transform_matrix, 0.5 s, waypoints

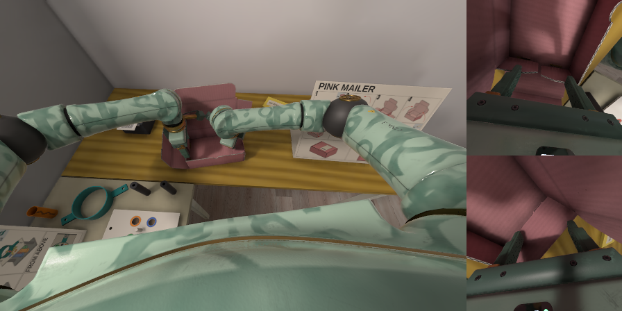R 486 -72 850, 38 -21 -90, 79 -44 43, 80. L 465 128 857, -2 0 -100, -100 -3 2, 79. Base. Head -8 62. Camera 120 -10 1378, 47 -7 -88, -14 -99 0
right matrix: 0.487 0.788 0.377 0.486 0.873 -0.440 -0.208 -0.072 0.002 0.430 -0.903 0.850; gripper: 0.080
left matrix: 0.031 -0.999 -0.015 0.465 -1.000 -0.031 -0.004 0.128 0.003 0.015 -1.000 0.857; gripper: 0.079
base: 0.000 0.000 0.000
head: -0.141 1.081

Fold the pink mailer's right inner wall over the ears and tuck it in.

right matrix: 0.274 0.867 0.416 0.490 0.962 -0.247 -0.117 -0.061 0.002 0.432 -0.902 0.831
left matrix: 0.029 -1.000 -0.012 0.465 -1.000 -0.029 -0.001 0.130 0.001 0.012 -1.000 0.848
base: 0.000 0.000 -0.001
